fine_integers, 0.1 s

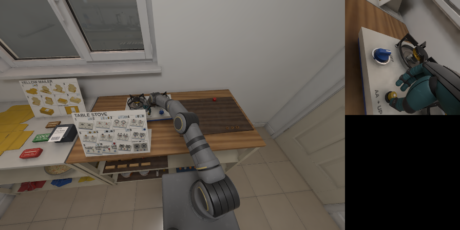R 647 279 97, -2 0 -100, 77 63 -2, 23, tips 12 22 105, 20 57 106, 5 57 105. Base. Head -6 49. Camera 18 152 754, 66 -7 -75, -10 -100 0
64709,27873,9713,-13331,-28203,131,2291,1216,2161,10462,2010,5729,10576,529,5695,10539,0,0,0,-991,8510

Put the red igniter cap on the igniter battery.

64705,27868,10105,-13333,-28200,128,2299,1221,2161,10463,1931,5749,10570,526,5705,10537,2,-19,0,-1001,8500
